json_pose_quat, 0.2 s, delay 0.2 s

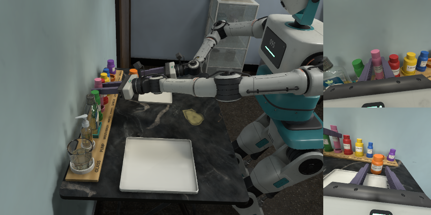R 637 -253 51, 97 0 -24, 0 -100 0, 63. L 820 3 118, 95 -20 -25, -21 -98 0, 31. Base. Camera 610 980 710, -5 -82 -56, -100 2 7
{"right": {"position": [0.637, -0.253, 0.051], "rotation": [0.000, 0.789, -0.001, 0.615], "gripper": 0.063}, "left": {"position": [0.820, 0.003, 0.118], "rotation": [0.063, 0.785, -0.082, 0.611], "gripper": 0.031}, "base": [0.000, 0.000, 0.000]}

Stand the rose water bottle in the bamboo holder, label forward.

{"right": {"position": [0.637, -0.253, 0.052], "rotation": [0.000, 0.789, -0.001, 0.614]}, "left": {"position": [0.821, 0.004, 0.111], "rotation": [0.062, 0.785, -0.082, 0.611], "gripper": 0.021}}
